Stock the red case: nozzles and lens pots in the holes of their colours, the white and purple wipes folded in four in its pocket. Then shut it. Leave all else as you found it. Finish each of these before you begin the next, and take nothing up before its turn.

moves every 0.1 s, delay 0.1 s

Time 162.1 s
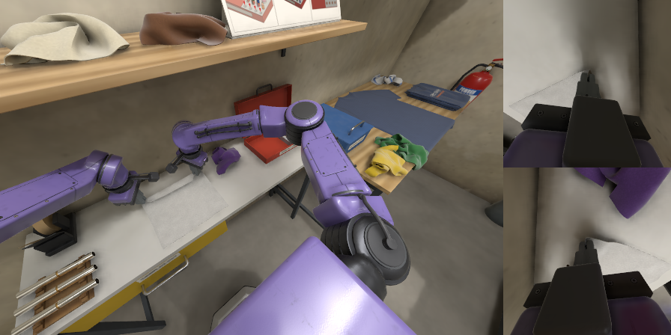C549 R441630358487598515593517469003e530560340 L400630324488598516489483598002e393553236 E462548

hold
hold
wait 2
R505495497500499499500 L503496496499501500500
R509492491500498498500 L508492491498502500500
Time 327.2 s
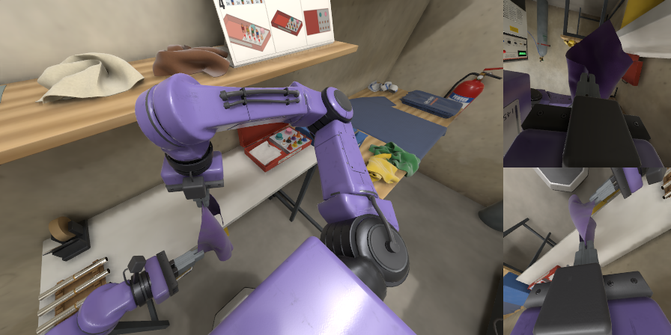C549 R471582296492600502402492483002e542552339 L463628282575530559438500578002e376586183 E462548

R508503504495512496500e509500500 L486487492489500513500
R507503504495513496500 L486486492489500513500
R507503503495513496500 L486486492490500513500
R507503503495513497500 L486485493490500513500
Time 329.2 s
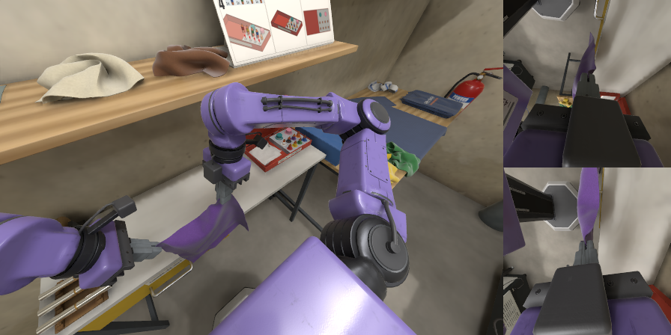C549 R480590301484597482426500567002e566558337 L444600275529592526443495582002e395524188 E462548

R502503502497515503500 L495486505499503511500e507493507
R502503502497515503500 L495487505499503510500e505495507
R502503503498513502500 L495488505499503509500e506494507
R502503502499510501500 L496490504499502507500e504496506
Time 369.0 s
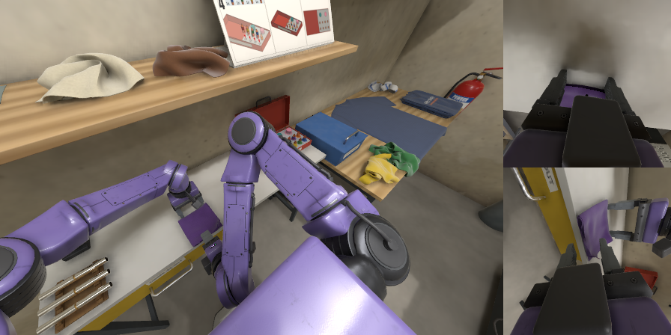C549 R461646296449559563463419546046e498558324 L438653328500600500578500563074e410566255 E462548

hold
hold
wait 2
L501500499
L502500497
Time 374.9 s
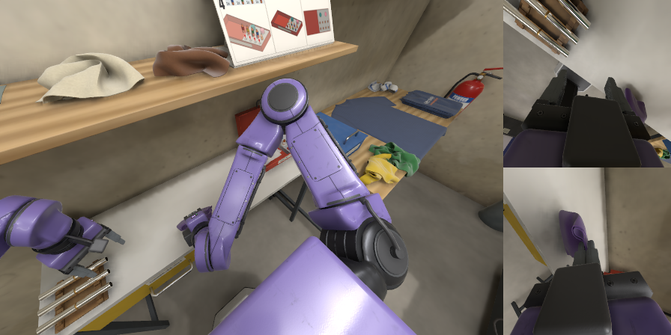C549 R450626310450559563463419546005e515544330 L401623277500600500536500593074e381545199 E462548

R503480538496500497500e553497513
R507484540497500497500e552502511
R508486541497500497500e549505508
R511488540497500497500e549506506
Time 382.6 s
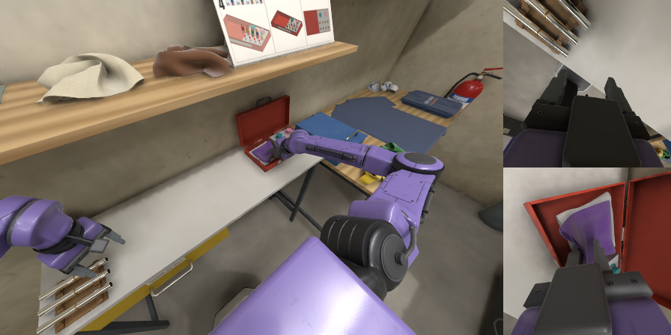C549 R521645402460577550452436560024e599581316 L401623277500600500536500593074e381545199 E462548

R507487492
R507484491
R507484492
R506483493499500499500
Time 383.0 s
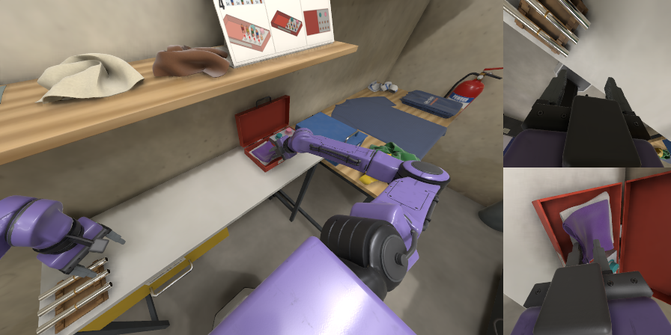C549 R523641399460577550452436560024e602585312 L401623277500600500536500593074e381545199 E462548

R505483495497500498500
R503482498496500497500
R502482501496500497500
R501483502496500497500
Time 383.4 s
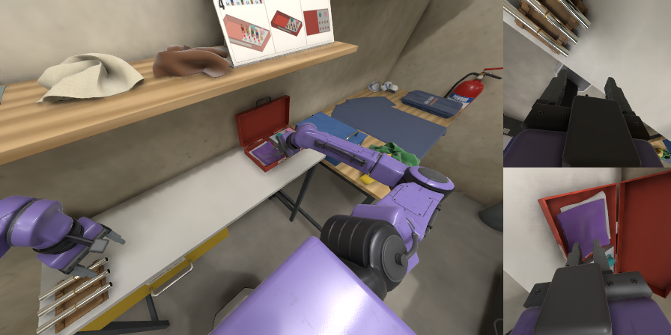C549 R525635397461579548451438562024e603586309 L401623277500600500536500593074e381545199 E462548

R501484501496500497500
R501488501497500497500
R501491501498500498500
hold
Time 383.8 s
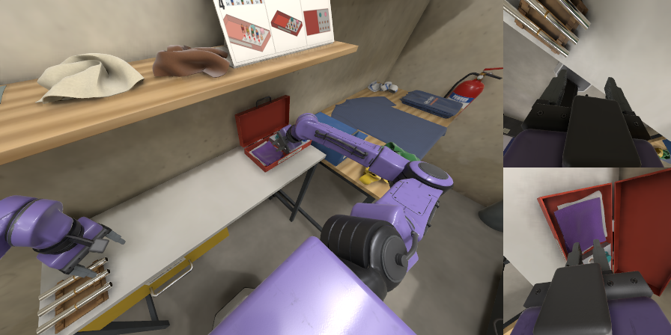C549 R526629398464582544449443564024e602584311 L401623277500600500536500593074e381545199 E462548

hold
R500499500
hold
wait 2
R500494505502500501500
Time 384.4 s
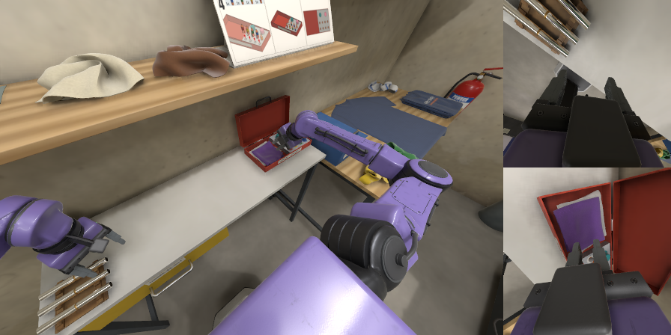C549 R526628398465583544448444565024e602583312 L401623277500600500536500593074e381545199 E462548

R500486510504500503500
R500476517506500505500
R500470522508500507500
R501467525510500508500
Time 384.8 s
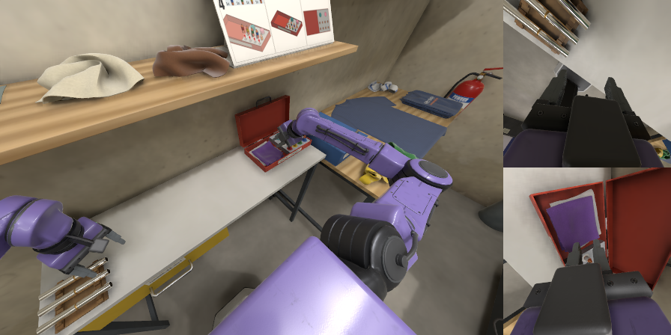C549 R526624401462580547450440563024e602583312 L401623277500600500536500593074e381545199 E462548

R501466526510500508500
R501465525510500508500
R500466525510500508500
R499467527511501508500
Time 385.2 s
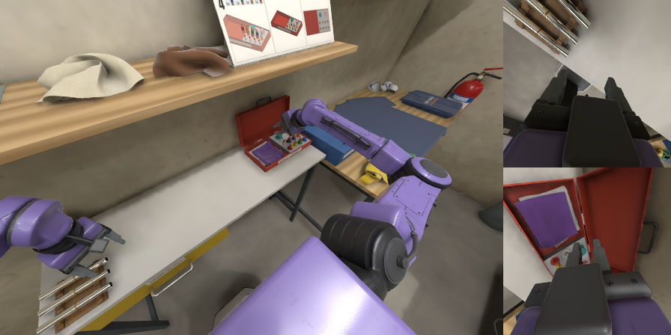C549 R526612410455570555456429555024e601583313 L401623277500600500536500593074e381545199 E462548

R496469529511501508500
R493473532511500509500
R490477534511500509500
R487481536512500509500
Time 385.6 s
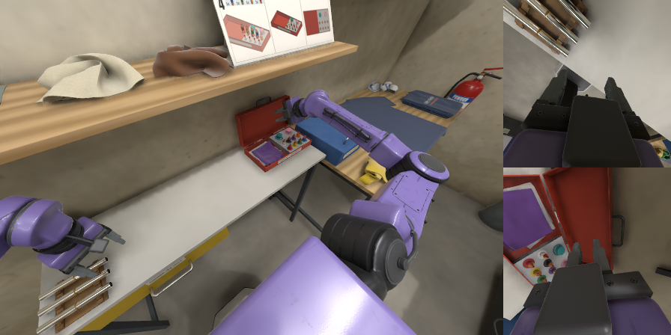C549 R525601420449558563464418545024e599579316 L401623277500600500536500593074e381545199 E462548

R485485535511500508500
R485487533510500508500
R486489530509501507500
R490492524508501505500
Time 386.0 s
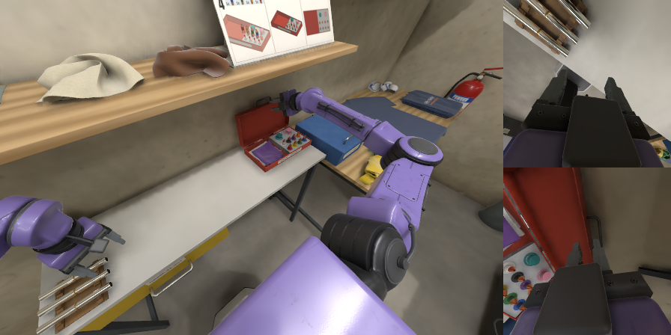C549 R520595433443543570473410534024e594572322 L401623277500600500536500593074e381545199 E462548

R493495518506501504500
R497498510
hold
hold
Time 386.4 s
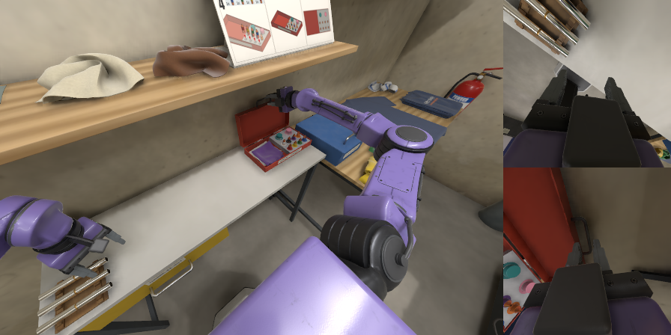C549 R517593440441535573479406527024e589568326 L401623277500600500536500593074e381545199 E462548

hold
hold
R498500501500500500503
R496501503
R493502506
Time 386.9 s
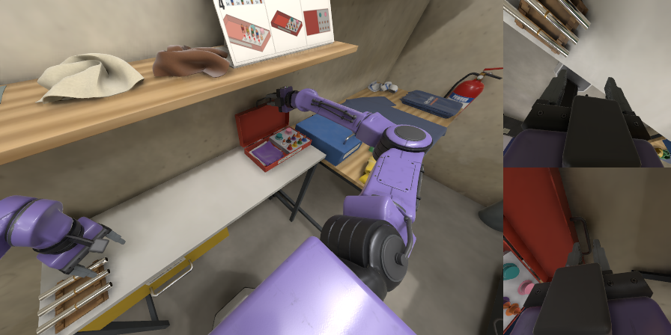C549 R516593440441534573479406527027e589568326 L401623277500600500536500593074e381545199 E462548

R492504509500499500494
R492505510
R492505510
R492504510
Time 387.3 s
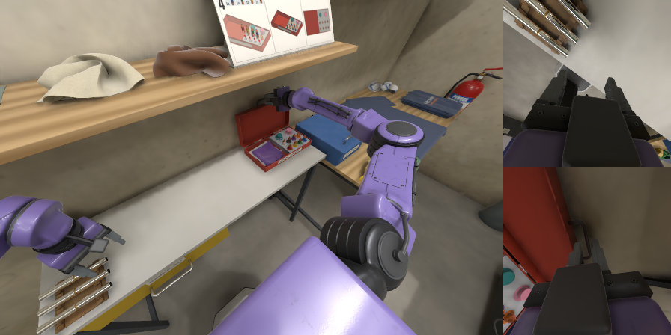C549 R514594443441534573479406527021e585567329 L401623277500600500536500593074e381545199 E462548

R491504509
R492504509
R493504508
R495502506
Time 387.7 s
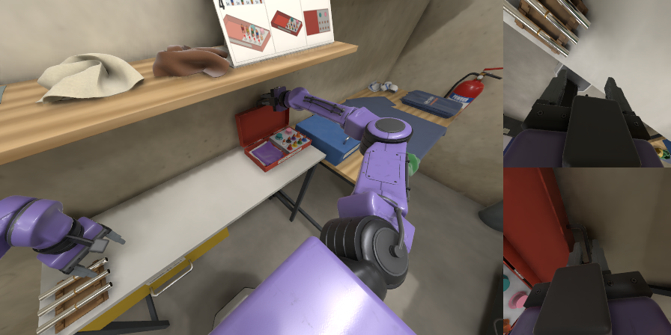C549 R510596447441535573479406527021e581566332 L401623277500600500536500593074e381545199 E462548

R497502504
R498500502
hold
hold
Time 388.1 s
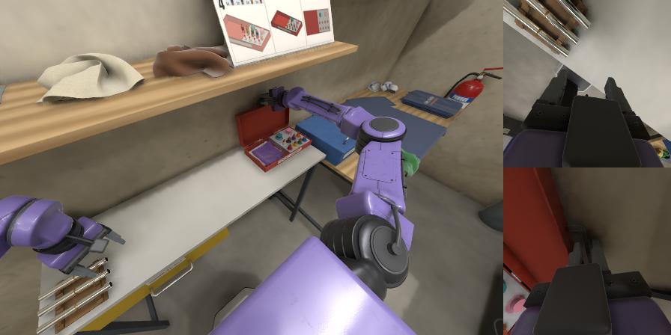C549 R509596448441534573479406527021e578567333 L401623277500600500536500593074e381545199 E462548

R500500500
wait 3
R500500500501500500497
hold
R500500500500500500497
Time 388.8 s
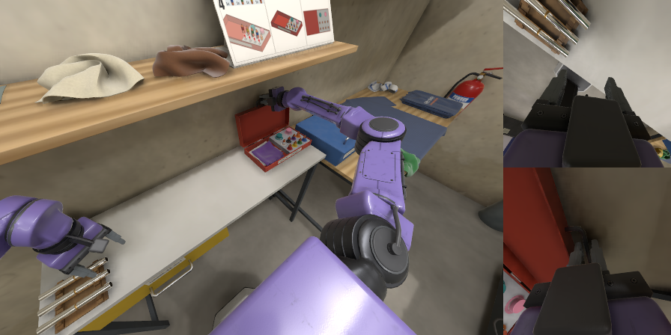C549 R509596448441534573479406526018e578567333 L401623277500600500536500593074e381545199 E462548

hold
R500499500500500500497
hold
R500500500500500500497
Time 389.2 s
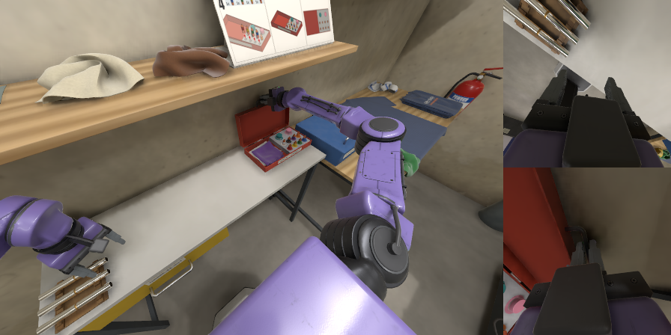C549 R509596448441534573479406527012e578567333 L401623277500600500536500593074e381545199 E462548

R500500499
R500499500500500500497
hold
hold
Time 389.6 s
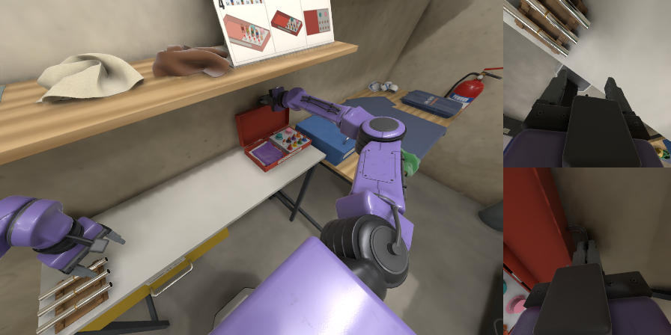C549 R509596448441534573479406527008e578567333 L401623277500600500536500593074e381545199 E462548

hold
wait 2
R503497496
R506496493501500498500
R510495488
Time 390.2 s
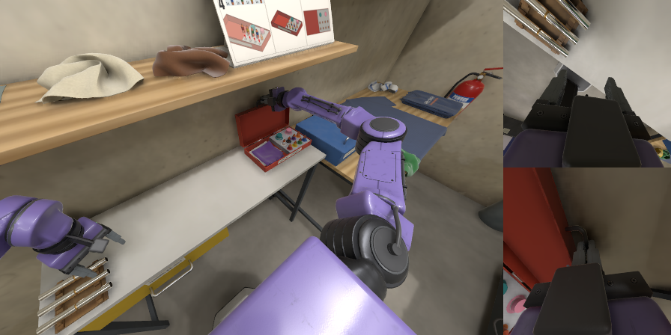C549 R510596447441534573479406528008e579567333 L401623277500600500536500593074e381545199 E462548

R513495484501500497500
R515495482
R516497482
R515498482500500498500
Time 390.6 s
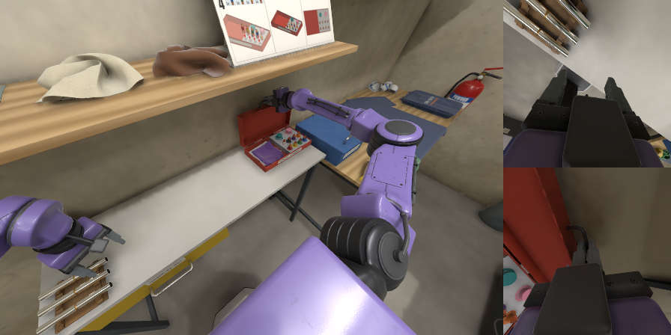C549 R514595442441535573478407528008e585566329 L401623277500600500536500593074e381545199 E462548

R515499482500500497500
R515501482
R516502482500500497500
R516503482500500497500
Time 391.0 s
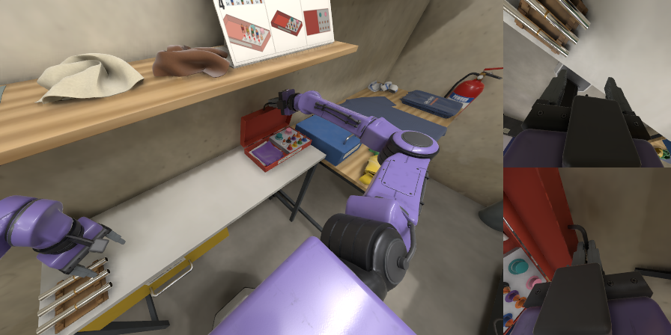C549 R519595435441537572477407529008e592570324 L401623277500600500536500593074e381545199 E462548

R516504483499500497500
R515505483
R515507484500500497500
R515508484500501497500
